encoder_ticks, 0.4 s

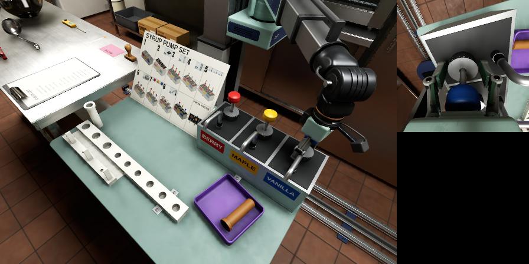R joints 51 90 130 131 0 -89 141, 501 -563 153, 0 0 -100, -21 -98 0, 61. Torso joints 705. Base. Camera 497 -1040 634, -42 52 -75, 76 65 2
2632,3066,130,131,2048,1030,3648,61,705,0,0,2048

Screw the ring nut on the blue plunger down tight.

2632,3066,130,131,2048,1030,2930,61,705,0,0,2048
